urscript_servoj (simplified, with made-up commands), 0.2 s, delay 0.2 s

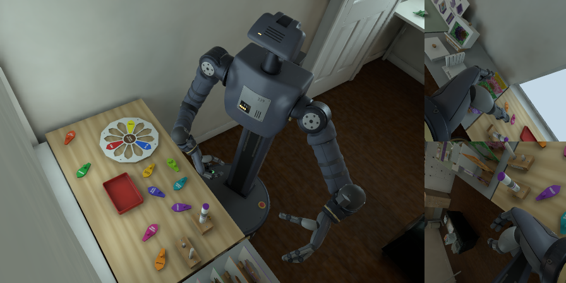R joints 0 17 -20 126 66 -89 65, 296 8 207, -60 76 -24, 68 33 -66, 25, tips 15 27 124, 23 67 125, 6 67 125, -10 40 66, -22 39 60. L joints 23 49 20 118 67 -90 89, 520 348 447, 42 -79 -45, -73 -59 35, 96, tips 15 12 123, 21 -106 124, 4 -106 125, -13 -107 122, -28 -104 102. Torso joints 748. Base. Camera 992 291 1317, -56 -28 -78, -57 81 12
right: servoj([0.0015, 0.3014, -0.3439, 2.1948, 1.1531, -1.5595, 1.1329])
right: rq_move(188)
right: set_thumb([0.015, 0.027, 0.124])
right: set_index([0.023, 0.067, 0.125])
right: set_middle([0.006, 0.067, 0.125])
right: set_ring([-0.010, 0.040, 0.066])
right: set_little([-0.022, 0.039, 0.060])
left: servoj([0.4060, 0.8501, 0.3436, 2.0661, 1.1696, -1.5669, 1.5498])
left: rq_move(0)
left: set_thumb([0.015, 0.012, 0.123])
left: set_index([0.021, -0.106, 0.124])
left: set_middle([0.004, -0.106, 0.125])
left: set_ring([-0.013, -0.107, 0.122])
left: set_little([-0.028, -0.104, 0.102])
set_torso([0.748])
set_base([0.000, 0.000, 0.0000])

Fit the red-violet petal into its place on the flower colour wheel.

right: servoj([0.2446, 0.3292, -0.3933, 1.9908, 1.0518, -1.5729, 0.9241])
right: rq_move(187)
right: set_middle([0.006, 0.066, 0.125])
right: set_ring([-0.010, 0.041, 0.066])
right: set_little([-0.021, 0.040, 0.060])
left: servoj([0.4056, 0.8498, 0.3436, 2.0654, 1.1700, -1.5665, 1.5489])
set_base([0.000, 0.000, 0.0002])
